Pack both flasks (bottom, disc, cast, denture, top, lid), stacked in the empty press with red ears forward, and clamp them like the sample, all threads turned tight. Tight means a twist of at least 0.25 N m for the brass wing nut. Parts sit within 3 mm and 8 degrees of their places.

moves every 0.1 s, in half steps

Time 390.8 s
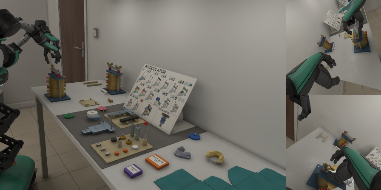C518 R357574615497600504580500559033t515523624i524571626m506571625r490540566l479540559e348513513 L335564671501600499405501532036t515479624i524428625m507427625r490460566l479461559e250570694

hold
R499496498
hold
R500498500
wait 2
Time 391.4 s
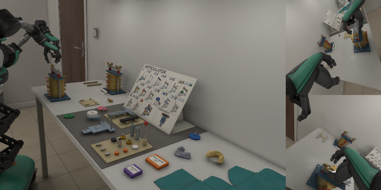C518 R357573615497600504580500559033t515523624i524571626m506571625r490540566l478539560e347512513 L335564671501600499405501532036t515479624i524428625m507427625r490460566l479461559e250570694

hold
R508482498
R523466493
R558466487500502500500
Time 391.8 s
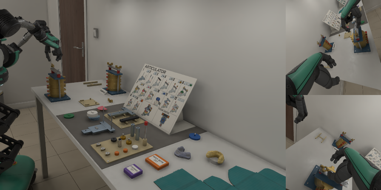C518 R360568614497600504581500559033t515523624i524571626m506571625r490540566l478539560e348513512 L335564671501600499405501532036t515479624i524428625m507427625r490460566l479461559e250570694

R589480481e517520480
R608500479e521526483
R608516479499500498500e524530486
R603532479499502498500e527534491
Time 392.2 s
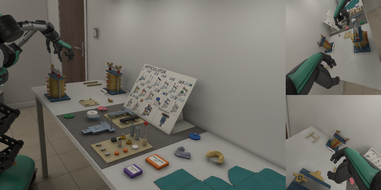C518 R380569610497600503581500559033t515523624i524571626m506571625r490540566l478539560e352518508 L335564671501600499405501532036t515479624i524428625m507427625r490460566l479461559e250570694

R599544478499502498500e527536496
R595554480e529540499
R593560481499500498500e528540502
R591562482499502498500e524538504
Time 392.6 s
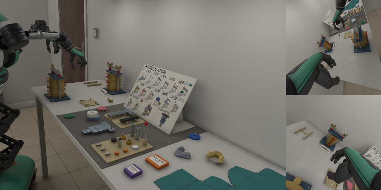C518 R400580606498600502581501558033t515523624i524571626m506571625r490540566l478539560e358526508 L335564671501600499405501532036t515479624i524428625m507427625r490460566l479461559e250570694

R589564481e523540506
R589564481499502498500
R590564483
R590566483
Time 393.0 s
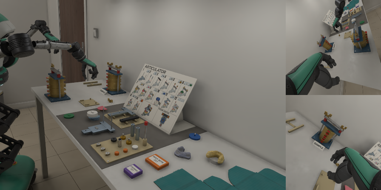C518 R419594602498600501582501557033t515523624i524571626m506571625r490540566l478539560e363536511 L335564671501600499405501532036t515479624i524428625m507427625r490460566l479461559e250570694

R590564483499500498500
R589564481499502498500e518552531
R588564484e515554539
R588562484
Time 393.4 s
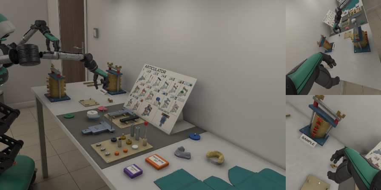C518 R441609598498600500582502557033t515523624i524571626m506571625r490540566l478539560e368548517 L335564671501600499405501532036t515479624i524428625m507427625r490460566l479461559e250570694

R583560484499502498500
R564544489
R541530493
R525514497
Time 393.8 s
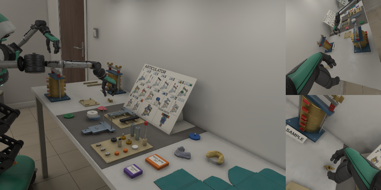C518 R453618595498600499582502556033t515523624i524571626m506571625r490540566l478539560e368560528 L335564671501600499405501532036t515479624i524428625m507427625r490460566l479461559e250570694

R514510497
R509506500
R506504499
R504500500
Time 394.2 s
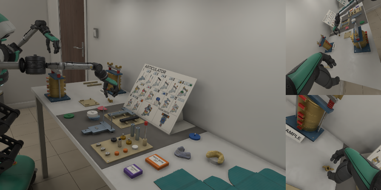C518 R455620595499600500583501556033t515523624i524571626m506571625r490540566l478539560e368563531 L335564671501600499405501532036t515479624i524428625m507427625r490460566l479461559e250570694

hold
R500500500
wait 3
R499510498
R498520496500498500500
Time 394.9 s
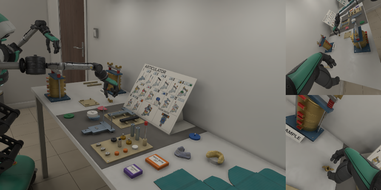C518 R455620595499600500583501556033t515523624i524571626m506571625r490540566l478539560e368564532 L335564671501600499405501532036t515479624i524428625m507427625r490460566l479461559e250570694

R498526496
R499526498
R500522500
R500514500
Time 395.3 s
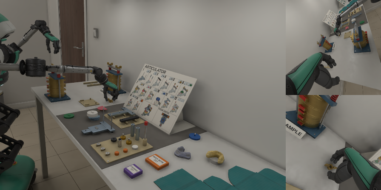C518 R455626594499600500582501557033t515523624i524571626m506571625r490540566l478539560e368566532 L335564671501600499405501532036t515479624i524428625m507427625r490460566l479461559e250570694

R500510500
R500506500
hold
R500500500
hold
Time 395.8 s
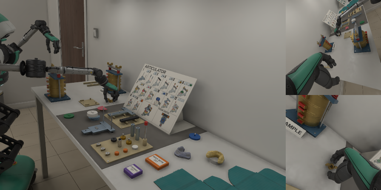C518 R455628594499600500582501557033t515523624i524571626m506571625r490540566l478539560e368567532 L335564671501600499405501532036t515479624i524428625m507427625r490460566l479461559e250570694

hold
Rt500502500i500496500m500497500
Rt500505500i500494500m500495500
Ri500494500m500495500
Rt500504500i500494500m500495500
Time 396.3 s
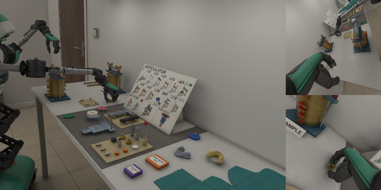C518 R455628594499600500582501557025t515526624i524566626m506567625r490540566l478539560e368567532 L335564671501600499405501532036t515479624i524428625m507427625r490460566l479461559e250570694

Rt500504500i500494500m500495500
Ri500494500m500495500
Rt500504500i500494500m500495500
Rt500504500i500494500m500495500
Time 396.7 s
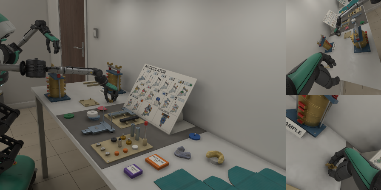C518 R455628594499600500582501557015t515530624i524560626m506561626r490540566l478539560e368567532 L335564671501600499405501532036t515479624i524428625m507427625r490460566l479461559e250570694

Rt500499500i499499499m500495500
Ri499500499m500494500
Rt501506499i499495499m500499499
Rt501512497i499493498m500498498r500500498l501501498
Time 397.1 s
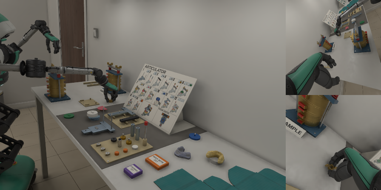C518 R455627594499600500582501557014t515528625i524558626m506556626r490540566l478539560e368567532 L335564671501600499405501532036t515479624i524428625m507427625r490460566l479461559e250570694

Rt501511498i499494499m500500499r500500497
Ri499494498m500498498l501501497
Rt502510497m500497498r500500497
Ri499493498r500500497l501500498
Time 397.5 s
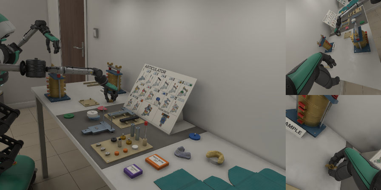C518 R455628594499600500582501557012t514530625i524557626m506558625r490540563l479540557e368567532 L335564671501600499405501532036t515479624i524428625m507427625r490460566l479461559e250570694

Rl500500498
R498498501t502511498r500500497l500500498
R498488501l500500498
R494476501m499496499r500501497l500501498
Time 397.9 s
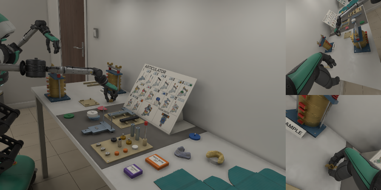C518 R455627595499600499582501557012t514530625i525557626m507558625r490540560l479540554e368567532 L335564671501600499405501532036t515479624i524428625m507427625r490460566l479461559e250570694

R479456499t502511497i498492497l500501498e507458463
R462442496r500501498l500501498e508442443
R445428496500498500500t503512497r500501498l500501498e500428431
R427424496t503513496i498492497m500495498
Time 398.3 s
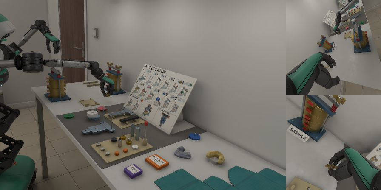C518 R447616594499600500582501558012t514530625i524557626m506558625r490541557l478541552e369556521 L335564671501600499405501532036t515479624i524428625m507427625r490460566l479461559e250570694

R417420494r500501499
R412424494m500496498r500502499
R413424496e476438451 Le500498500
R414424497498498501500e473440458
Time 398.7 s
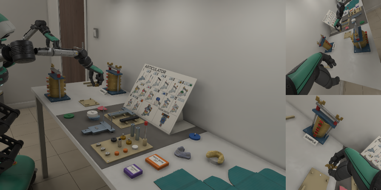C518 R430600593499600500582501558012t515531624i524557626m506557625r490543556l478542551e365541507 L335564671501600499405501532036t515479624i524428625m507427625r490460566l479461559e250570694

R411424497e472448460
R411426495e473454467
R409430496499498503500e469454468
R404438496
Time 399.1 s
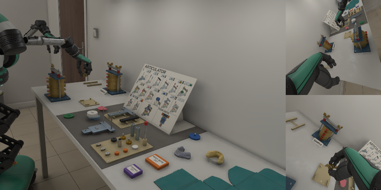C518 R414586592500600499581501558012t515531624i524557626m506558625r490543555l478542551e359530499 L335564671501600499405501532036t515479624i524428625m507427625r490460566l479461559e250570694

R400448496i498490497
R395458496
R395470496e471470476
R399480494498498501500e471470481
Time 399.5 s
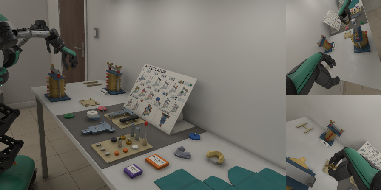C518 R390576591499600500581501559012t515531624i525557626m506558625r490543555l478542551e352524492 L335564671501600499405501532036t515479624i524428625m507427625r490460566l479461559e250570694

R420488495
R445496498
R469498500499500503500
R480498501
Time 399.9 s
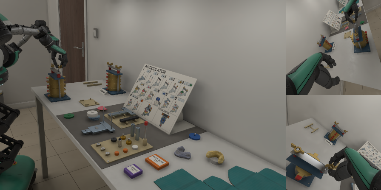C518 R377575590499600499581501559012t515531624i525557626m506558625r490543555l478542551e349521490 L335564671501600499405501532036t515479624i524428625m507427625r490460566l479461559e250570694

R487498502
R491500500
hold
R497500499
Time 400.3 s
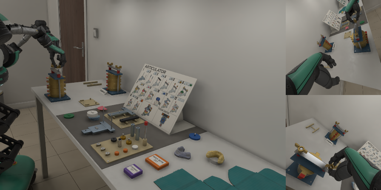C518 R375575590499600499581502559012t515531624i525557626m506558625r490543555l478542551e349521490 L335564671501600499405501532036t515479624i524428625m507427625r490460566l479461559e250570694

Ri497490496m500497499
hold
R500498500
hold
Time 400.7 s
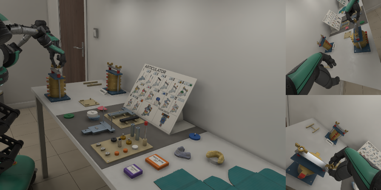C518 R375575590499600499581502559012t514530624i524557626m506558626r490543555l478542551e349521490 L335564671501600499405501532036t515479624i524428625m507427625r490460566l479461559e250570694

hold
R500500500
R502500499503500501500
R502500499505500502500
R502502499
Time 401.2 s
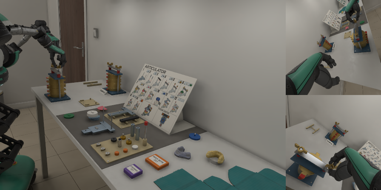C518 R375575590498600501581501559012t514530624i524557626m506558626r490543555l478542551e349521489 L335564671501600499405501532036t515479624i524428625m507427625r490460566l479461559e250570694

R503504501503500501500
R503506501503500501500
R502508499503500501500
R499510498t504512497
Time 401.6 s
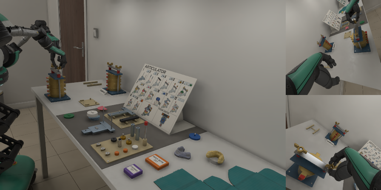C518 R376577590497600503581501559012t514530624i524557626m506558626r490543555l478542551e350523489 L335564671501600499405501532036t515479624i524428625m507427625r490460566l479461559e250570694

R500512500
R500512500
R500510500
R500506500
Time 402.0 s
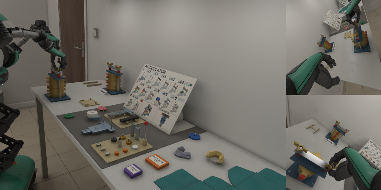C518 R376579590497600503581501559012t515530625i524556626m506557625r490543555l478542551e350523489 L335564671501600499405501532036t515479624i524428625m507427625r490460566l479461559e250570694

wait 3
Rt501507499i499495499m500499500
Rt500501500i500501500m500500501
Rt500499500m500501500
R500502500t500499500i500502500m500502500
Rt500498499i500502499m500503499
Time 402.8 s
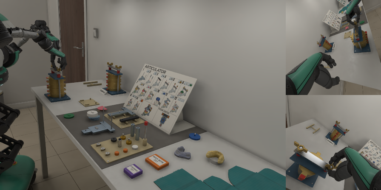C518 R376579590497600503581501559015t515528625i525558626m506558626r490543555l478542551e350523489 L335564671501600499405501532036t515479624i524428625m507427625r490460566l479461559e250570694

Rt501498500i500503500m500503500
Rt501492500i500511500m500510500r500498504l500499503
Rt500493500i499512500m500511500
Rt500496500r500498507l501498506
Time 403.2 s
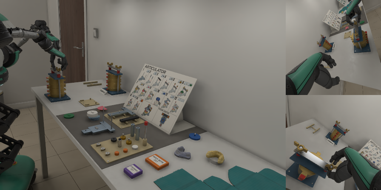C518 R376579590497600503581501559031t515522625i524567626m506567625r490542558l478541553e350523489 L335564671501600499405501532036t515479624i524428625m507427625r490460566l479461559e250570694

Rt500501500r500500504l501499503
Ri500501500r500500504l500500503
Rl500500502
R499496498r500500502e494494501
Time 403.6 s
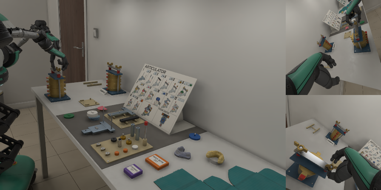C518 R376579590497600503581501559034t516522625i524571626m506571625r490541564l478540557e350523489 L335564671501600499405501532036t515479624i524428625m507427625r490460566l479461559e250570694

R496492497r500500502
R496486497l501500501
R497476499r500499501
R499474498r500499501
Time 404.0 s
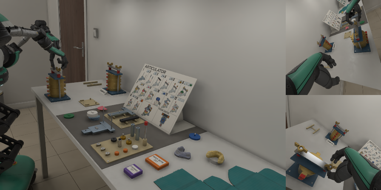C518 R375576590497600503581501559034t516522625i524571626m506571625r490541565l479540559e349522488 L335564671501600499405501532036t515479624i524428625m507427625r490460566l479461559e250570694

R500480500l500499501
R500486500
R500492500
R500494500
